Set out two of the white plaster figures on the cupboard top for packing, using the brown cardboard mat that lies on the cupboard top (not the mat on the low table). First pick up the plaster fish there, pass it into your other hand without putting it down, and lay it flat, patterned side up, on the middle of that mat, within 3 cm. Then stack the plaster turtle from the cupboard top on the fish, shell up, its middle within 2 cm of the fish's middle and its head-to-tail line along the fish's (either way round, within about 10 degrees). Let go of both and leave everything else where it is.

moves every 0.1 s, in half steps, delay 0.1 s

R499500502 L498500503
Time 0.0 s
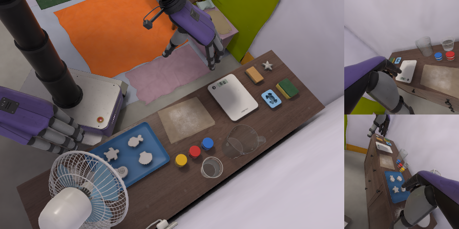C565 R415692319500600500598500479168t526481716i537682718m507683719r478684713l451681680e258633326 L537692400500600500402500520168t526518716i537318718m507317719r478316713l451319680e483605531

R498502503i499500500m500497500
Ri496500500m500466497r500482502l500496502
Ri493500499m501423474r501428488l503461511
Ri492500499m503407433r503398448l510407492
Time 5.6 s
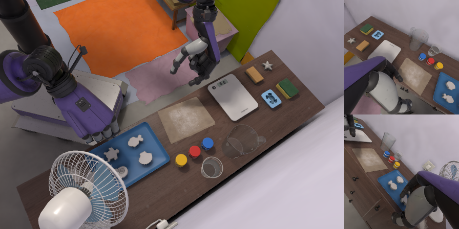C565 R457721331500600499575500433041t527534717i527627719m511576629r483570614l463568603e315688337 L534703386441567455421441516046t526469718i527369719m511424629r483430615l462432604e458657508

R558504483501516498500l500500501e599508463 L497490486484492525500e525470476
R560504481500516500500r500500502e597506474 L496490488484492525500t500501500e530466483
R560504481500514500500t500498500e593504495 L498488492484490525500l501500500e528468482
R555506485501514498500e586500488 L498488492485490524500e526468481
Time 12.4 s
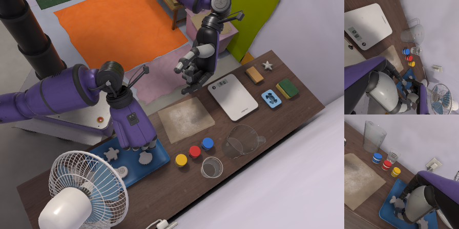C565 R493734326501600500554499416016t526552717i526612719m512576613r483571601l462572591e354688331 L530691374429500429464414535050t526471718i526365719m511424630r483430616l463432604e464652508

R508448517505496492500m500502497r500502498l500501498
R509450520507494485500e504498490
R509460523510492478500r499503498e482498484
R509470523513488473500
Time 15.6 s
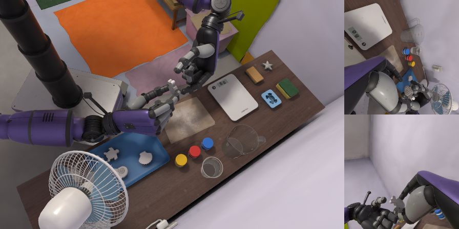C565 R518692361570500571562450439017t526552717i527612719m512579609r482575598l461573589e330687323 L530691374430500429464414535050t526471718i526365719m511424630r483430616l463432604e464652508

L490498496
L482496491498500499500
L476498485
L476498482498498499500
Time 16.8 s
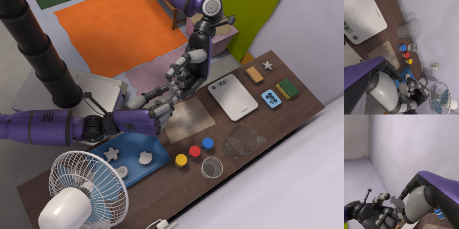C565 R518692361570500571562450439017t526552717i527612719m512579609r482575598l461573589e330687323 L522691366430500429463415536050t526471718i526365719m511424630r483430616l463432604e461655509

hold
L498498503
hold
hold
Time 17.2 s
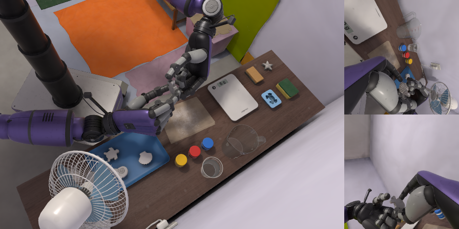C565 R518692361570500571562450439017t526552717i527612719m512579609r482575598l461573589e330687323 L522691366430500429463415536050t526471718i526365719m511424630r483430616l463432604e461655509

hold
Lt500491500i500508500
Lt500487500i500512500
L498498503t500488500i500512500
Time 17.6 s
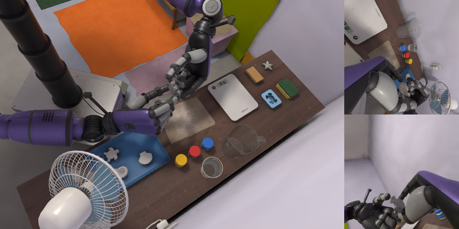C565 R518692361570500571562450439017t526552717i527612719m512579609r482575598l461573589e330687323 L522691366430500429463415536039t527463718i526372719m511424630r483430616l463432604e461655509

Lt500501500i500501500
Lt500499499i501504499m500500499r500500498l500500499
Lt500493498i501509498m500500495r500500495l501500495
Lt500488498i501513498m500501494r500500495
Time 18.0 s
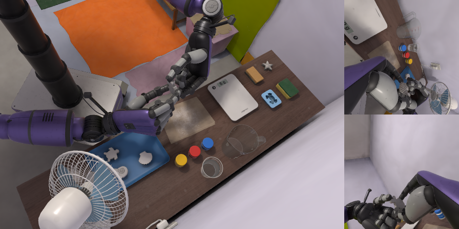C565 R518692361570500571562450439017t526552717i527612719m512579609r482575598l461573589e330687323 L522691366430500429463414536035t527461717i527375719m511424628r483430613l463431602e461655509

Lm500500494r500500495l502499496
Lt501487498i501514498m500500494r500499495l501499496
Lm500500494r500499495l501499496
Lm500500495r500499495l500499496
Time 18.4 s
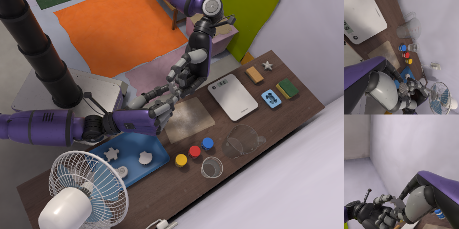C565 R518692361570500571562450439017t526552717i527612719m512579609r482575598l461573589e330687323 L522691366430500429463414536034t526460717i526375719m511424619r483429607l463430596e461655509

Lm500500495r499499495l500499496
Lm500500495r499499495l500499496
Rt500506499i501494499 Lm500499495r499499496l500499496
Rt499500500i500499500l500500501 L498498503r500498497l500499497
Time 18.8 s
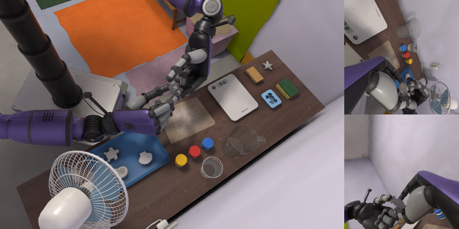C565 R518692361570500571562450439018t526552717i527612719m512579609r482575598l461573589e330687323 L522691366430500429463415536034t526460717i526375719m511424613r483429601l462429591e461655509

R498498503t500498500i500501500l500500501 L498496503m500498497r500498498l500498498
Rt500497500i500503500l501500500
R498498503t500497500i500504500l501500500 L498496503i502515497m500498499r499497498
R498498503t500494500i500507500m500499503r500499503l501499503 L498496503
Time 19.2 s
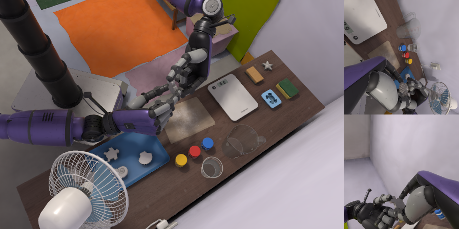C565 R518692361570500571562450439023t526548717i527615720m512579610r482575598l461573589e330687323 L522690366430500429463415536035t526460717i526376719m511422610r483426599l462427589e461655509

R490498496m500497511r500500506l500500506 L501498506501500498500
R479500484m499496513r500498506l501498506 L508504510502500497500
R467502474497502505500m499498513r500496511l502495507 L512508510503502492500
R458506469494504510500i499500500m500500504r500497509l502497506 L514510509506506487500
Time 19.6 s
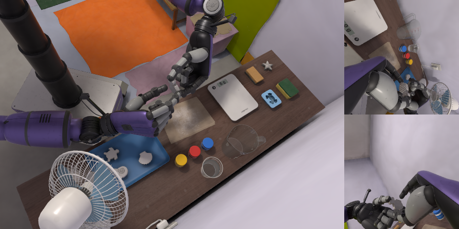C565 R514692357571502571562450439028t526544717i527621720m511575623r482572606l462570597e325686321 L524691367429503429461415535035t526460717i526376719m511421610r482425598l461427589e462654509

R456506465490506515500m500500504r500501506l500501505 L512510503508508479500
R458508469487508520500m500501504r500500504l501500503 L513512499512508474500
R464508475484510525500l501500503 L510514495514508474500
R468508480483512527500i500499500m500501503 L510512492514508471500
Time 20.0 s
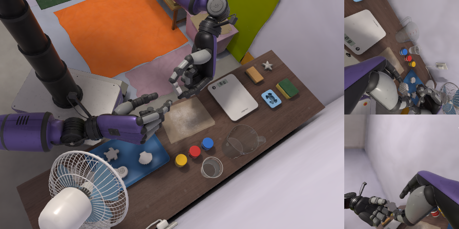C565 R506695349573521565567456440029t526543717i526622720m511575628r483571614l462569603e311681314 L527695367426520436450420533035t526460717i526376719m511421610r482425598l461427589e467648507

R469508482482512529500r500499501l501500502 L508514491515508469500
R470508483482512529500 L508514491515508469500
R471508482483512527500 L506514490515508469500
R474510481480510528500 L506512490514508471500
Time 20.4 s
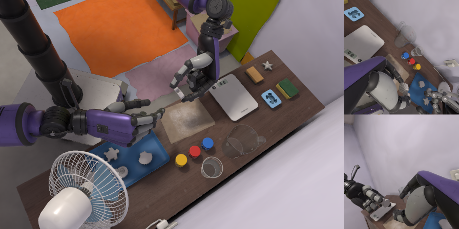C565 R499699344571546554570465438029t526543717i526622720m511576629r483570615l463568604e302678313 L530701365428543445436430530035t526460717i526376719m511421610r482425598l461427589e470644504

R475510484480510528500e519490462 L505512489514508471500e520460465
R477508483482510529500e531494463 L506514487512508470500e525454471
R477510483482510529500e541498465 L506514490512510470500e524456470
R476510485481508530500 L505516492514510471500e515464462
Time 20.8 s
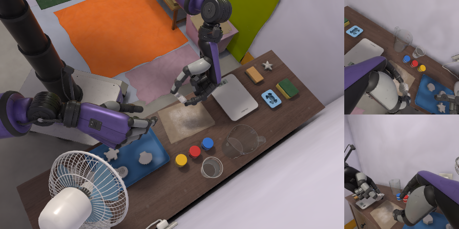C565 R493702338562568540571473436029t526543717i526621720m511576629r483570615l463568604e301676309 L532705363435562456424442529035t526460717i526376719m511421610r482425598l461427589e474638504

R476512485481508530500 L506516490512508470500e507474459
R478512486480508532500 L503516488511508471500e507472459
R481514485481508533500 L502514489511510471500e515462462
R481516485481508533500 L504516490514510471500e513462461
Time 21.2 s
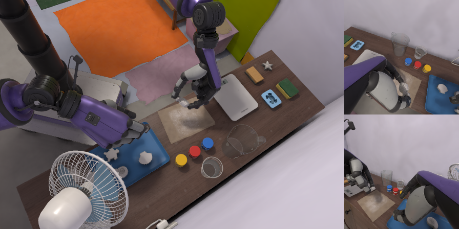C565 R487706332547585524571480432029t526543717i526621720m511576629r483570615l463568604e309678307 L534710361448579468416456531035t526460717i526376719m511421610r482425598l461426589e476634502

R481516485481508533500 L505516489512508470500e510466459
R481516485480510535500 L500516488511510471500e509464456
R482514484480510535500 L502516489513510473500e508460453
R482516484482508536500 L504520490513510473500e504466448
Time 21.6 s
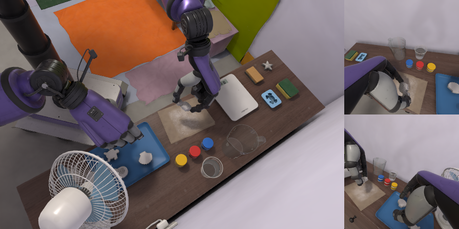C565 R481710327528596509568487428029t526543717i526621720m511576629r483570615l463568604e323681308 L537715359464591480410472534035t526460717i526376719m511421610r482425598l461426589e480628499

R483518482482508536500 L502520489513510473500e496478447
R483518482481510538500 L500520488513510473500
R482518484481510538500 L499520490513510473500
R484518485482510536500 L498524492513512473500
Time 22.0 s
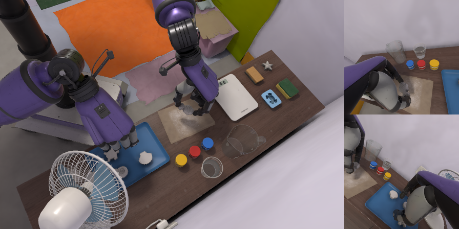C565 R474714321503600494563493423029t526543717i526621720m511576629r483570615l463568604e340683310 L539721357483598492409488539035t526460717i526376719m511421610r482425598l461426589e480625494

R485520483482510536500 L496530491511510476500
R484518480482510536500 L497540493508508479500
R482522479483510534500 L498548496505506484500
R480530480485508531500e554508546 L497552501503502492500
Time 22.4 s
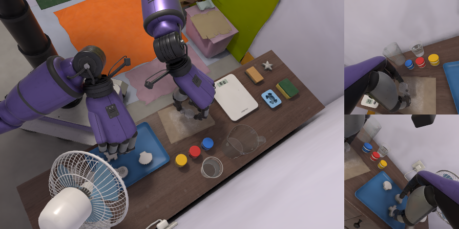C565 R468718315478596482557498418029t526543717i526621720m511576629r483570615l463568604e355683313 L541729355498600500411499545035t526460717i526376719m511421610r482425598l461426589e476627489

R475540477488506523500e519524578 L494546501500500496500
R467548477490504515500e490526579 L493536503
R467548477493502507500e475520565 L494526506
R474542481494500501500e474512541 L495516504
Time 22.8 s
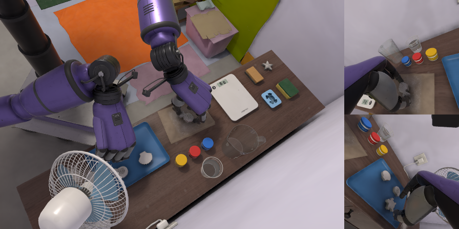C565 R461727309464591480553502415029t526543717i526621720m511576629r483570615l463568604e352688328 L541737355500600501411500545036t526460717i526376719m511421610r482425598l461426589e473630486

R483530489494498498500e486504515 L496508502
R492514497
hold
hold
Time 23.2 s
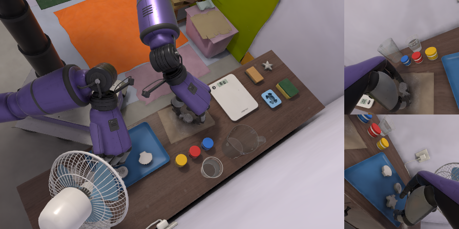C565 R458731307464591478554500416029t526543717i526621720m511576629r483570615l463568604e347689330 L541738355501600500411500545036t526460717i526376719m511421610r482425598l461427589e473631486

hold
hold
hold
R502500501
